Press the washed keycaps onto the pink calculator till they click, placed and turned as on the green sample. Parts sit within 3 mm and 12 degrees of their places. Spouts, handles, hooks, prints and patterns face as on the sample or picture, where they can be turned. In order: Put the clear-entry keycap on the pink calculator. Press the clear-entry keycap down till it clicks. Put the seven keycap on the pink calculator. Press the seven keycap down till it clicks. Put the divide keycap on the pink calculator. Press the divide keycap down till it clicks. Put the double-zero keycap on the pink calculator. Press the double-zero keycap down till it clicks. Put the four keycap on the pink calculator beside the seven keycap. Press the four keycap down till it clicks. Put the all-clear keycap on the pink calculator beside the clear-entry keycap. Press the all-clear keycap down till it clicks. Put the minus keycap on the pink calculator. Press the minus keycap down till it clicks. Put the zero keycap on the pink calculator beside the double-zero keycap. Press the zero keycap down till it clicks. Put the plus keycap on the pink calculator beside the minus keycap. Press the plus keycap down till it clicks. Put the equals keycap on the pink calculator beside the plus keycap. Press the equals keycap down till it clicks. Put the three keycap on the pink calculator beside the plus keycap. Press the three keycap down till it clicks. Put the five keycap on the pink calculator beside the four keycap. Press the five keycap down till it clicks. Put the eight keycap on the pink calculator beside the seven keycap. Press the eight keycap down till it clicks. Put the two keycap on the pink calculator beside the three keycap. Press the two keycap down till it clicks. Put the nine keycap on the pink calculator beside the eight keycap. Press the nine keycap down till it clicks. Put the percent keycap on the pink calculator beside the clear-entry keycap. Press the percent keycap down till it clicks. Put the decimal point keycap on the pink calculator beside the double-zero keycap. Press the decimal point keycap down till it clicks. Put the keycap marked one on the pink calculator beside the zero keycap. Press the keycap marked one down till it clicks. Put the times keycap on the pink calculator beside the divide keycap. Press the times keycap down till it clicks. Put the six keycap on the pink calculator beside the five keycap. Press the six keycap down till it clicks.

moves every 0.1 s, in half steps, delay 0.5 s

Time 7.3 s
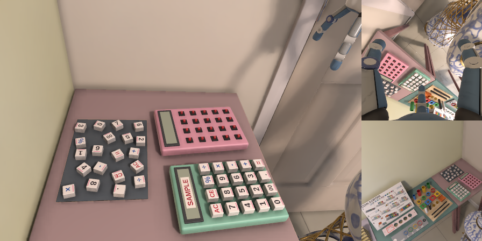C541 R600562391499600500540501408142t500418647i571541647m429541647e671493349

hold
R496500495500502500500
R491502487499504498500
R482504476499508498500
R473504463500514500500
R465506449500518500500
R457508437500522500500
R448510429500524500500
R447512423500526500500
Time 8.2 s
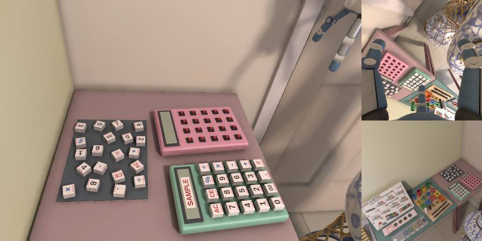C541 R599563389500600500538500407142t500418647i571541647m429541647e670493349

R443512418498530501500
R441510415498530501500
R441510415498530501500
R442512416498530501500
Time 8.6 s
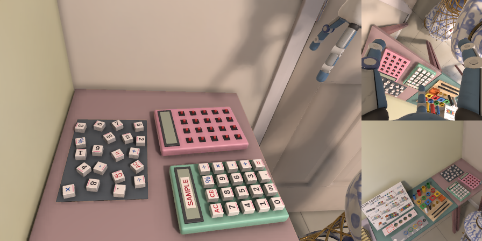C541 R591564377500600501524501403142t500418647i571541647m429541647e666491346

R445512421498528501500
R450510428500524500500
R454508437501522502500
R461506447500520503500
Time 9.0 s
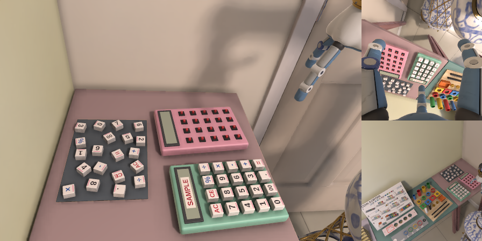C541 R578567359500600501502501400142t500418647i571541647m429541647e657489341

R472504458498514501500
R481502474498508501500
R489502485498504501500
hold
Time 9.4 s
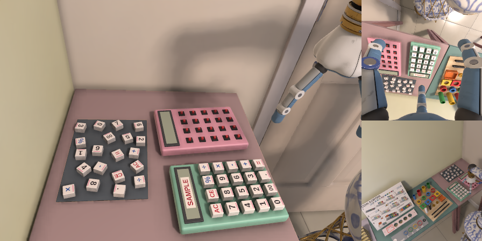C541 R567570342501600501482501402142t500418647i571541647m429541647e646487335

hold
hold
hold
B501499499
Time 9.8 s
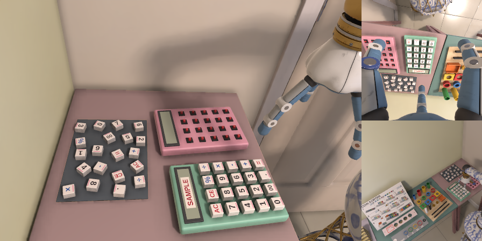C541 R561571334500600501472501404142t500418647i571541647m429541647e640487332

B505492490
B513481476
B521468461
B526459450
B529453443
B529453442
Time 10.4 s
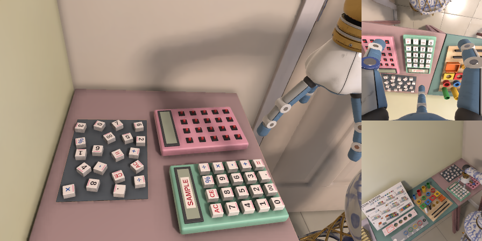C541 R561571333500600500472500404142t500418647i571541647m429541647e640487331

B527457447
B523464456
B517475469
B508487484
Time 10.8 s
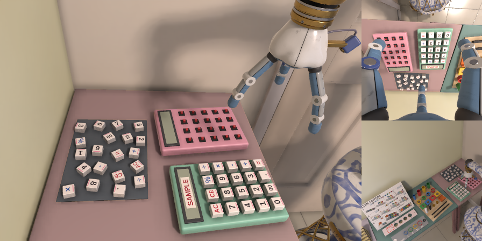C541 R549571352500600500462500408142t500418647i571541647m429541647e627487342

hold
hold
hold
hold
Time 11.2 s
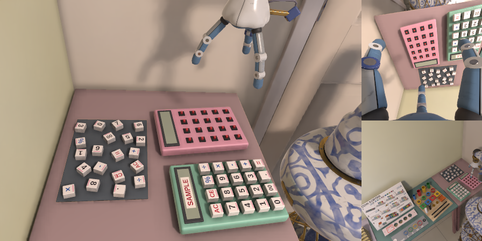C541 R535571383500600500447500415142t500418647i571541647m429541647e611487360

hold
hold
hold
hold
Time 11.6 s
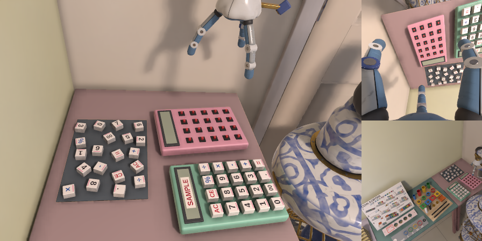C541 R534570389500600500445500416142t500418647i571541647m429541647e609487364

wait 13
R495502496t500504500i497498500m503498500
R489504491t500509500i492495500m508495500
R479506481500502500500t500512500i490494500m510494500
R471508474500504500500t500510500i491495500m509495500
R461512467500506500500t500507500i491495500m509495500
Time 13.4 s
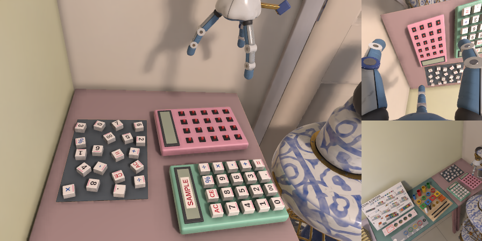C541 R534571389500600500445500416142t500418647i571541647m429541647e609487364

R454516460500508500500t500505500i491495500m509495500
R448518456500512500500t500505500i491495500m509495500
R446520453500514500500t500506500i491495500m509495500
R441524449501516502500t500507500i491495500m509495500
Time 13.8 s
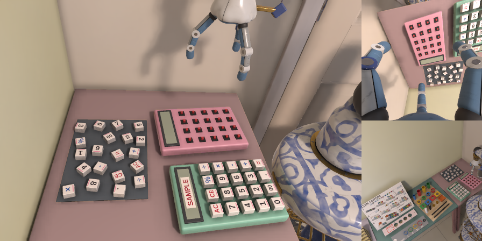C541 R530572386500600500444500417126t500429647i562535647m438535647e606488363

R438526448500520503500t500508500i490495500m510495500
R437528447500524503500t500508500i490494499m510494499
R439530446498526501500t500508500i490494495m510494495
R441534449500528500500t500508499i490494490m510494490
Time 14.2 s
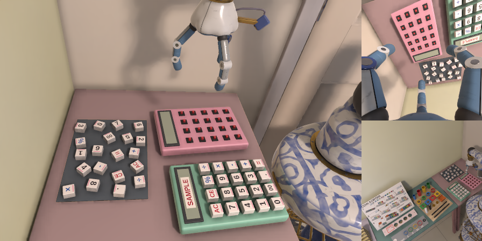C541 R520575377501600500438501421105t500436647i551530647m449530647e597489360

R442534451501530502500t500508500i489494487m511494487
R446534453500534503500t500510495i490494490m510494490
R448536456500534503500t500512491i490494495m510494495
R451536459500534503500t500512488i497498498m503498498
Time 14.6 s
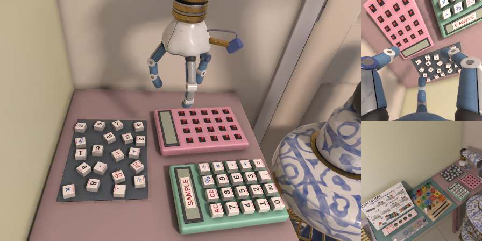C541 R507581365500600500426501433081t500446647i540523646m460523646e585492355

R456536463500534503500t500512490i496498499m504498499
R461534467498532501500t500509495i497498500
R466532470500532500500t500507498m503498500
R470528475501530502500t500505499
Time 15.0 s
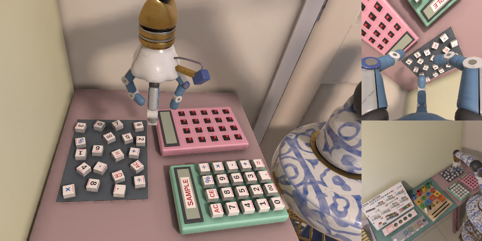C541 R494589354501600500412501452053t500457644i526515633m474515633e572499348

R475526479500526503500t500496502i497498498m503498499
R481522484498522501500t500503498i488493493m512493494
R485518486500518500500t500503499i500501500m500500501e487520482
R490512490501512502500t500504499i503502502m497502502
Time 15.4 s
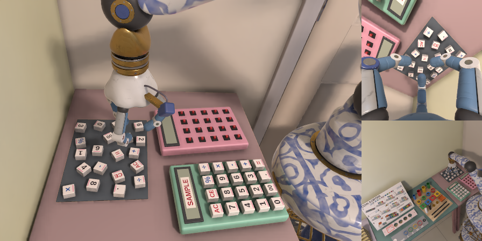C541 R485597345501600500403501476036t500472633i521512632m478513632e562507343

R494508495501508502500
hold
hold
R500500500
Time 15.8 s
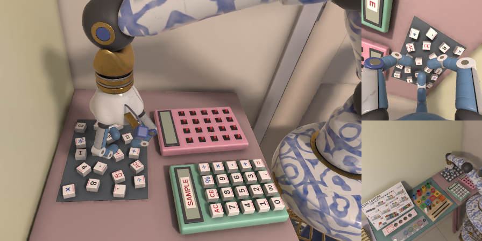C541 R480603341501600500400501495024t500474633i515508629m485509630e557513339

hold
R500504500
R497524500
R495546496
R496554498
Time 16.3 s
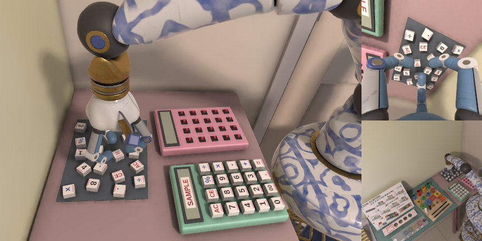C541 R479604340500600500400500500031t500476633i520512632m480512633e556515337

R500550500
R500538500
R500528500
R500514500
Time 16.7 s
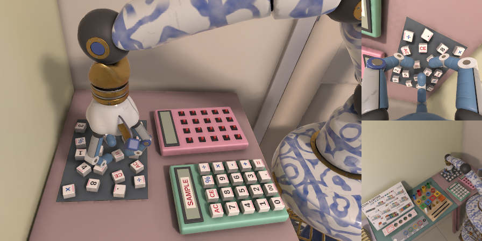C541 R478608340500600500400500500031t500476633i520512632m480512633e555516336

hold
hold
R500506500
R500514500
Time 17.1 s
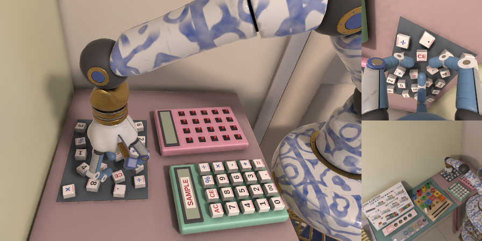C541 R478618339500600501400500500031t500476633i520512632m480512633e551520335

R498516501
R501514502
R501508502
R500502500
hold
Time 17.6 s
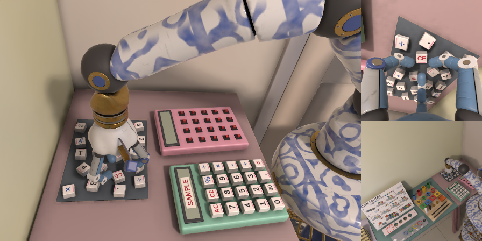C541 R478620339500600500400500500031t500476633i520512632m480512633e551521335

Rt500503500i498499500m503498500
Rt500505500i496498500m504497500
Rt500505500m505497500
R500500500t500504500i496497500m505497500
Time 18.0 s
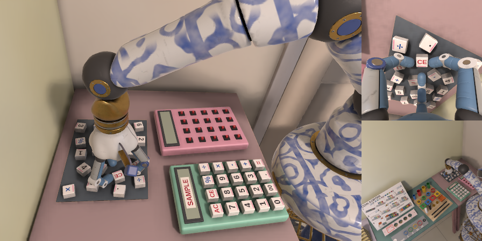C541 R478623339500600500400500500031t500476633i520512632m480512633e550522335

Rt500500499i499499499m501500499
Ri498498498m501500498
hold
Rt500503499i497497499m502499499
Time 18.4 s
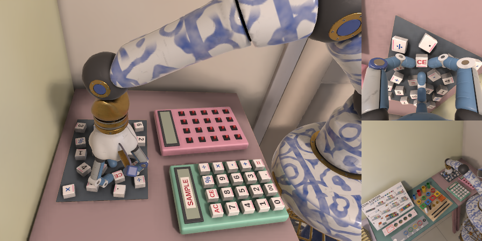C541 R478623339500600500400500500025t500479633i518511633m482510633e550522335

hold
hold
hold
R500496500
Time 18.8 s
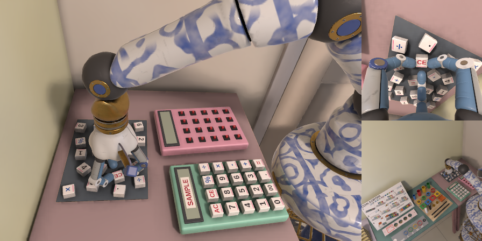C541 R478623339500600500400500500022t500479632i517510632m485509631e550522335

R500490500
R500474500
R502460503500504500500
R514448512500522500500
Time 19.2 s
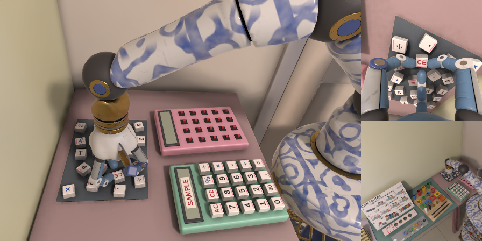C541 R478623339500600500400500500021t500480633i516511633m487508631e550522335

R529444523500542500500
R548460539500566500500
R565482552500582500500e544460496
R572496559500590500500e543466494
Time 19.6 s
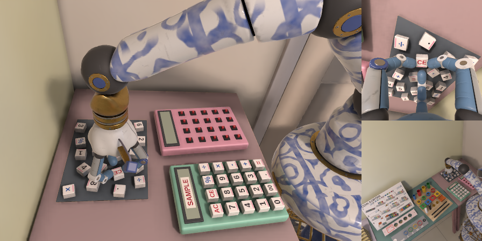C541 R478619339500600500400500501021t500480633i517511633m487508631e551521335

R572500559500592500500
R573500561500590497500
R572498559500590497500
R571500557502590499500
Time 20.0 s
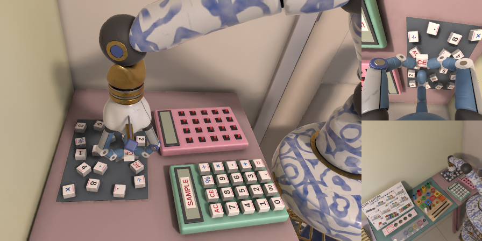C541 R486609346499600500408499538021t500480633i516511633m487508631e558513336

R567500555502588499500
R557502548500576497500
R545504534500560497500e510496493
R530508525502540499500e503500490
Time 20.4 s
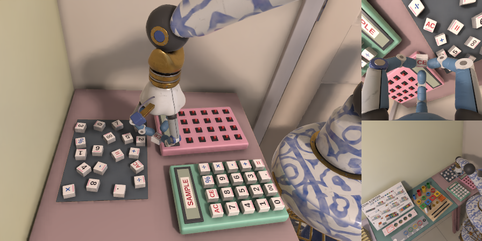C541 R502609360500600499453500588021t500480633i516511633m487508631e567506336

R518508514502522499500
R509506509
hold
hold
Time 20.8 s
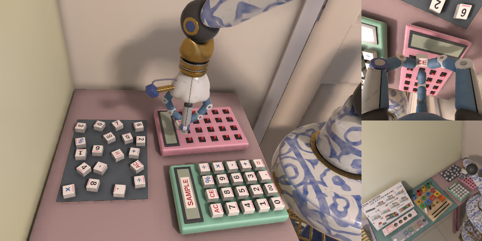C541 R515609371500600499513501599021t500480633i516511633m487508631e573501338

hold
R500512500500498500500
R500524500500496500500
R500520500
